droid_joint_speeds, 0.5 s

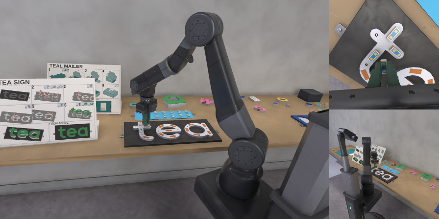R joints -33 38 87 0 54 2, 510 211 66, 1 0 -100, 51 -86 1, 11. Torso joints 439. Base. Camera -324 547 586, 80 -42 -44, -43 -90 6

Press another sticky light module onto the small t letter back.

[-0.22, -0.12, 0.23, -0.01, -0.10, -0.19, 1.00, 0.000, 0.000, 0.000, 0.000]
